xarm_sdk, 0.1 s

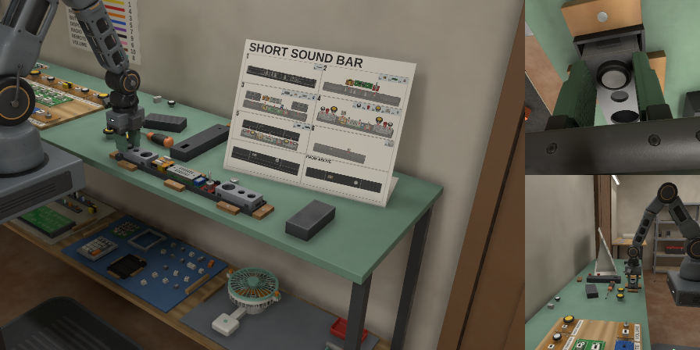R 386 -22 48, 0 0 -100, 100 1 0, 36. Base. Camera -519 -1153 695, 72 52 -46, 60 -80 4
arm.set_servo_cartesian([385.6, -21.9, 48.0, -179.8, 0.0, 90.6])
arm.set_gripper_position(327)
base.move(0.0, 0.0, 0.0)

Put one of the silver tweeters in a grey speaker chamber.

arm.set_servo_cartesian([386.6, -21.9, 49.9, -179.8, 0.1, 90.6])
arm.set_gripper_position(382)
